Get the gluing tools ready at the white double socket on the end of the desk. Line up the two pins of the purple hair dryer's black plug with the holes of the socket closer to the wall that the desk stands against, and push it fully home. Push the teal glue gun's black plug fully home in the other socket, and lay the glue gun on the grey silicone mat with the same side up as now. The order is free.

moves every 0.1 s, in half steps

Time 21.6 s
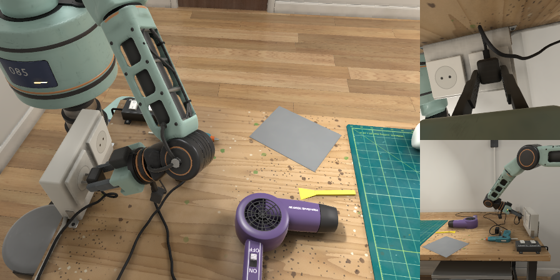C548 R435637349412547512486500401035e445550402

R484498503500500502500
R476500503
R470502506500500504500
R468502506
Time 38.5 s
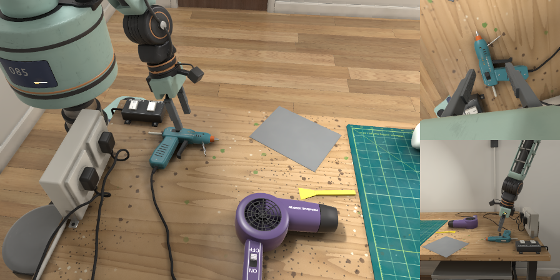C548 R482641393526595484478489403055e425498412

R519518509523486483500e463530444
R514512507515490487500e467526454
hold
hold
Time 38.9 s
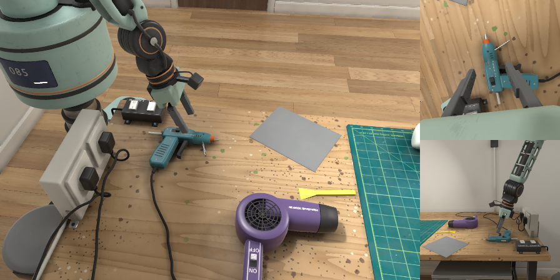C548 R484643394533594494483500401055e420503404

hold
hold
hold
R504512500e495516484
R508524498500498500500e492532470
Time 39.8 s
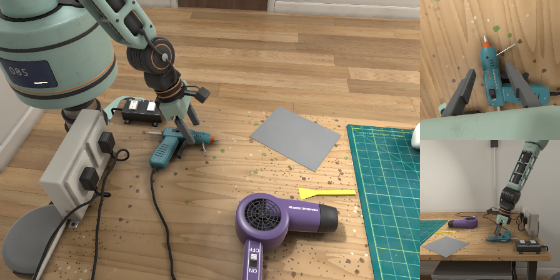C548 R488653393533594495485500401055e421513397

R512536497
R512528497
R508518500
hold
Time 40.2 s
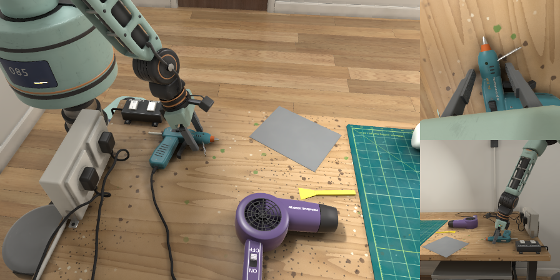C548 R490658393533594495485500401054e422519394

hold
R500500500500500498460
R500500500500500498460
R500500500500500500460
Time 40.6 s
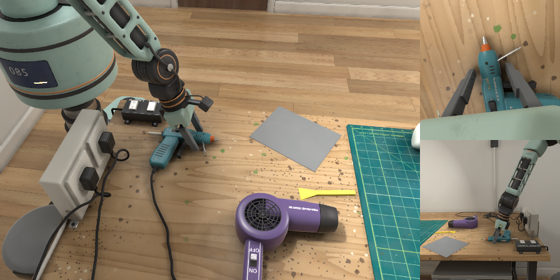C548 R490658393534594495485500401050e421520393

hold
R502498500500500500460
hold
hold
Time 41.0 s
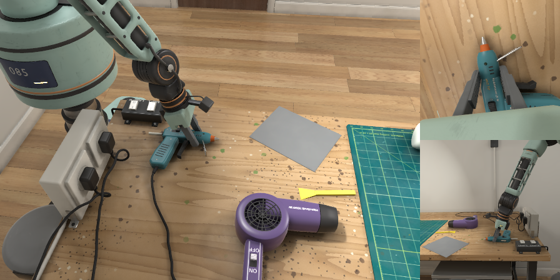C548 R490658393534594495485500401033e421520394

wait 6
R498498502
hold
hold
hold
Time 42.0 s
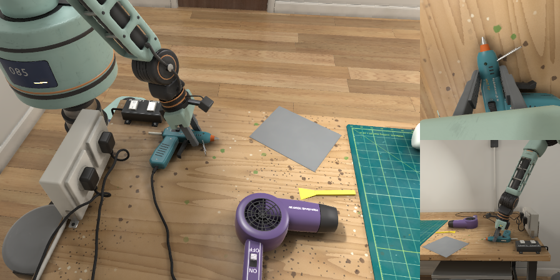C548 R490658393534594495485500401033e421520393

R500482500
R506466500
R534448504500506500500e520460535
R567444508500514502500e522476529
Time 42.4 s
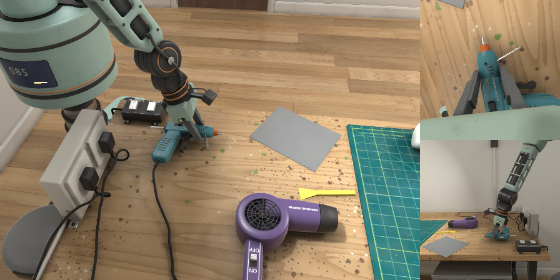C548 R493652393534594494483500402033e422515397

R595454511500520502500e531502520
R611470512500522502500e543522518
R619484512498524500500e559538521
R621492512498526500500
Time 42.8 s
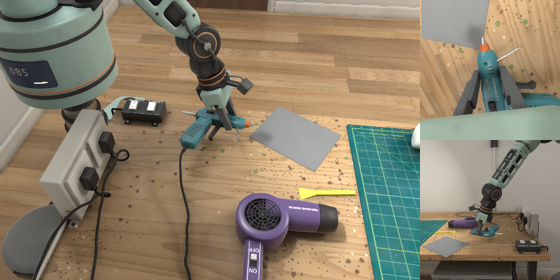C548 R514647395532594489468500405033e430518401

R621496512498526498500
R623496511500526498500
R623498511500526500500
R621498512498526500500
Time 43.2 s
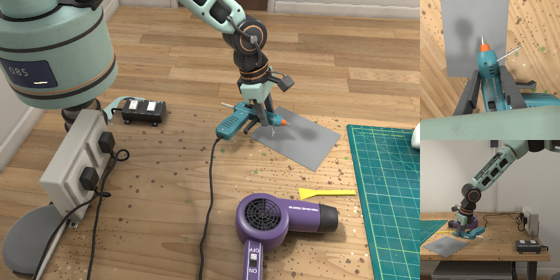C548 R537646397530594485453500412033e443529407

R621502514498524500500
R619508512498524498500e573594556
R613522510498522498500
R599536509498518498500
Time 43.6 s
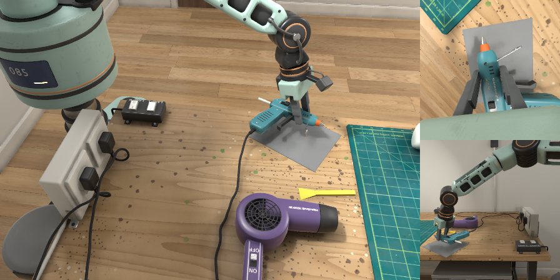C548 R558649399527594480440500420033e457546417

R570540506498512500500
R542536504498508500500
R518528499
R508524500
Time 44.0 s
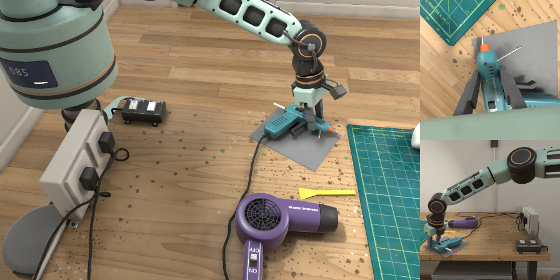C548 R566656400526594478437500423033e464562427

hold
R500506498
R498500500
hold
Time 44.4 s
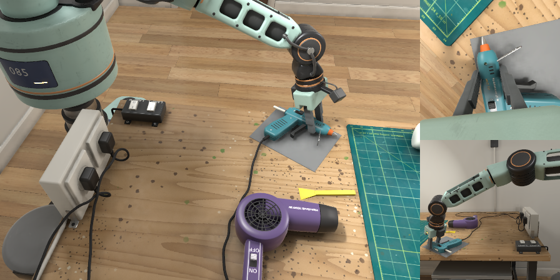C548 R566658400526594478437500423033e464564428

hold
R500498500500500500521
hold
hold
hold
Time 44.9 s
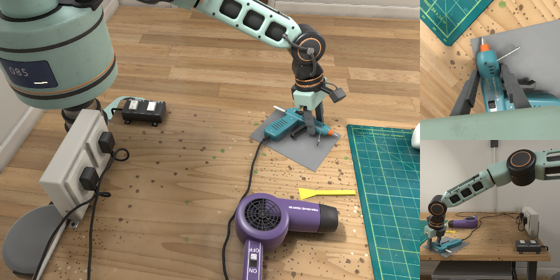C548 R566657400526594478437500423049e464564428

hold
hold
R498496502
R494484504
R490466507
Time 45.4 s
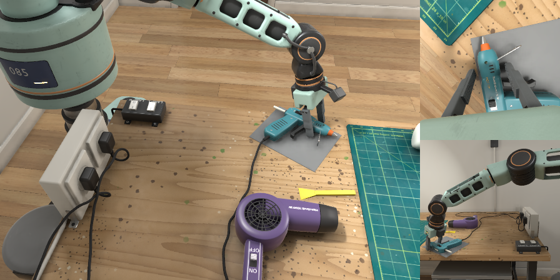C548 R566657400526594478437500422054e464563427

R481436513
R473408519
R469392524
R469392526e467394480
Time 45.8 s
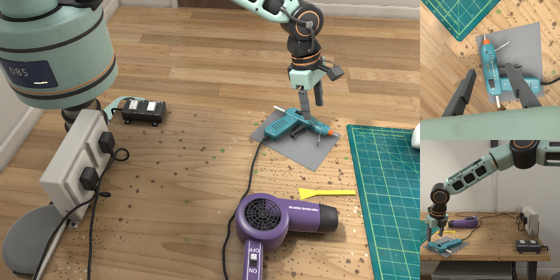C548 R562642403527594478437500422054e460545423

R475414521e471420486
R483440515
R490470509
hold
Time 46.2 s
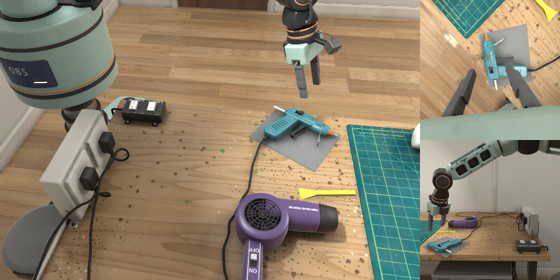C548 R558630406527594478437500422054e456533422

hold
R500498500
hold
hold
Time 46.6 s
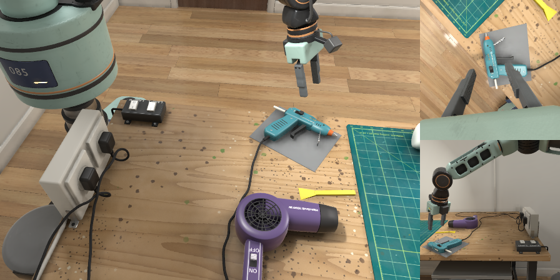C548 R558629406526594478437500423054e456533422

hold
hold
hold
hold
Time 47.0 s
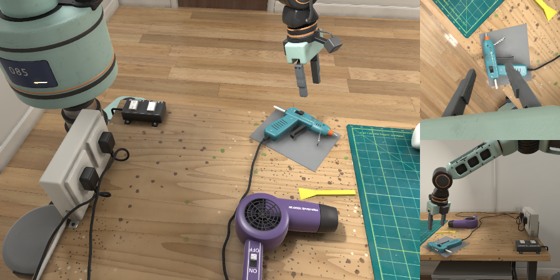C548 R558629406526594478437500423054e456533422

done
